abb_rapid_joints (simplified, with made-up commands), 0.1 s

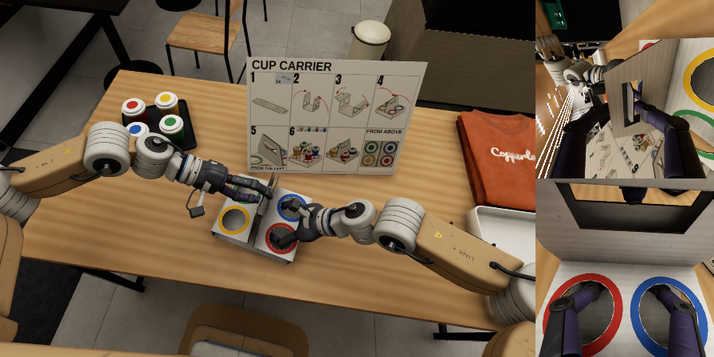R joints 94 32 -103 102 -33 7 169, 427 -21 17, 9 71 -70, 99 -12 0, 56, tips 0 -35 147, 0 37 148. L joints 83 39 -74 103 -40 17 69, 433 15 136, 6 -90 -44, 6 44 -89, 25, tips 0 21 146, 0 -21 146. Torso joints 369. Base. Camera 179 -38 678, 49 8 -87, 22 -97 3
T_ROB_R: MoveAbsJ [94.2,31.6,-102.7,102.0,-32.6,7.3,169.1], v10, fine, tool0;
T_ROB_R: g_MoveTo 55.8;
T_ROB_R: Set_thumb [0.0,-35.1,146.6];
T_ROB_R: Set_index [0.0,37.3,148.0];
T_ROB_L: MoveAbsJ [83.0,38.9,-74.1,103.1,-40.4,17.0,68.7], v10, fine, tool0;
T_ROB_L: g_MoveTo 25.1;
T_ROB_L: Set_thumb [0.0,20.8,146.1];
T_ROB_L: Set_index [0.0,-20.9,146.4];
Set_torso [369.4];
Set_base [0.0,0.0,0.0];

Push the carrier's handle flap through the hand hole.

T_ROB_R: MoveAbsJ [97.3,34.6,-103.1,104.8,-33.3,9.0,170.5], v150, fine, tool0;
T_ROB_R: g_MoveTo 57.2;
T_ROB_R: Set_thumb [0.0,-33.5,146.1];
T_ROB_R: Set_index [0.0,38.3,147.5];
T_ROB_L: MoveAbsJ [83.2,38.9,-73.9,103.4,-40.5,16.9,68.9], v20, fine, tool0;
T_ROB_L: g_MoveTo 24.1;
T_ROB_L: Set_thumb [0.0,21.5,146.8];
T_ROB_L: Set_index [0.0,-19.2,146.1];
Set_torso [367.8];
Set_base [0.1,-0.1,0.0];
